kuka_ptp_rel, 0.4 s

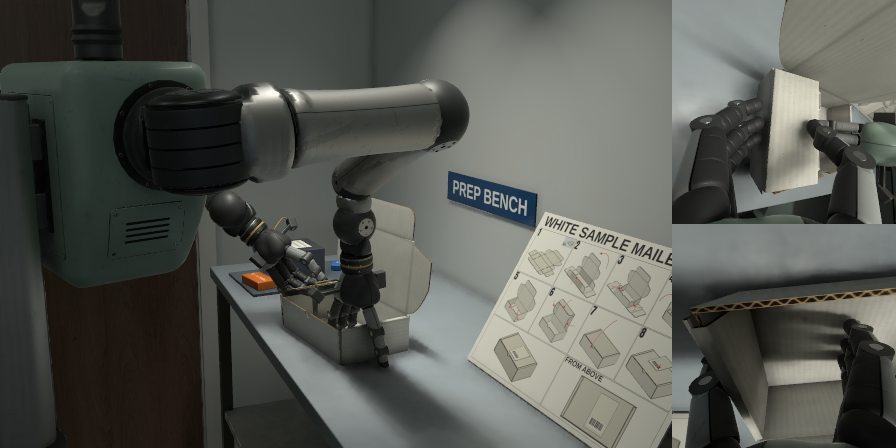R joints 95 8 -117 93 -62 -1 93, 506 -4 897, 9 2 -100, 15 99 3, 126, tips 0 -75 145, 23 74 147, 0 74 147, -23 74 147. L joints 86 70 -116 119 -13 -9 -142, 538 188 962, 52 -56 -65, -12 -79 60, 49, tips 0 36 145, 23 -31 147, 0 -31 146, -23 -33 147. Torso joints 799. Base. Camera -304 -949 1391, 61 77 -21, 78 -62 0

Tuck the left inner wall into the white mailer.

R: PTP_REL {A1 0.01, A2 -0.08, A3 0.01, A4 -0.04, A5 -0.03, A6 0.02, A7 0.05}
R: GRIP(116.6)
L: PTP_REL {A1 -0.66, A2 -6.11, A3 -0.51, A4 5.09, A5 -3.32, A6 -22.24, A7 -3.84}
L: GRIP(39.2)
L: SET_thumb({thumb_x 0.0, thumb_y -9.0, thumb_z -1.8})
L: SET_index({index_x 0.0, index_y 5.5, index_z -1.0})
L: SET_middle({middle_x 0.0, middle_y 4.5, middle_z -1.1})
L: SET_ring({ring_x 0.0, ring_y 2.5, ring_z -1.0})
